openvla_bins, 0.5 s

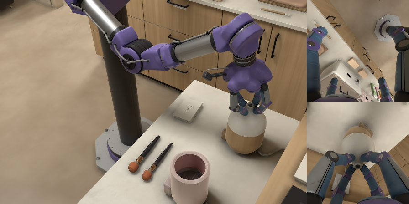R 298 13 1019, 27 70 66, 74 -58 32, 26, tips 0 -24 178, 23 0 178, 0 22 178, -22 0 178. L 371 -668 1516, 6 72 69, -45 64 -62, 195, tips 0 110 179, 110 0 179, 0 -110 179, -110 0 179. Camera 916, -6 -72 -69

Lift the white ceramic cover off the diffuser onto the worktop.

128 124 124 128 127 129 14 128 128 128 128 128 128 128 128 128 128 128 128 128 128 128 128 128 128 255 128 128 128 128 128 128 128 128 128 128 128 128
